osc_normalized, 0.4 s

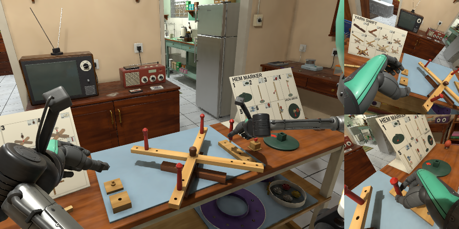R 432 -321 106, 71 -3 -70, -3 -100 1, 3, tips 15 34 125, 16 58 125, 6 44 63, -10 42 56, -22 41 51. L 443 263 284, 7 -79 -62, -100 -9 0, 48, tips 15 -15 124, 21 -78 125, 4 -78 125, -12 -79 122, -27 -81 109. Base. Camera 62 443 552, 61 -68 -40, -75 -66 -2

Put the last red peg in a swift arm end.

[-0.390, 0.406, 0.155, 0.007, 0.005, 0.110, 1.00, 0.000, 0.000, 0.000, 0.000, 0.000, 0.000, 0.000, 0.000, 0.000, 0.000, 0.000, 0.000, 0.000, 0.000, 0.000, 0.000, 0.000, 0.000, 0.000, 0.000, 0.000, 0.00, 0.000, 0.000, 0.000, 0.000, 0.000, 0.000, 0.000, 0.000, 0.000, 0.000, 0.000, 0.000, 0.000, 0.000, 0.000, 0.000, 0.000, 0.000]
